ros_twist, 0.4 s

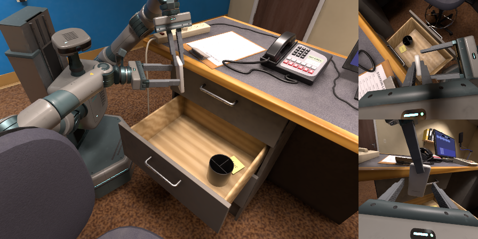R 547 -154 401, 91 40 -14, 40 -92 -1, 94. L 567 -143 453, 25 -32 -91, -92 -38 -11, 15. Camera 646 -923 908, -6 72 -69, 99 12 5

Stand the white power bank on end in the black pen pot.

right_twist: {linear: {x: 0.063, y: -0.096, z: -0.149}, angular: {x: -0.05, y: 0.31, z: -0.40}}
right_gripper: {position: 0.094}
left_twist: {linear: {x: -0.028, y: 0.004, z: 0.035}, angular: {x: -0.11, y: -0.04, z: 0.23}}
left_gripper: {position: 0.000}
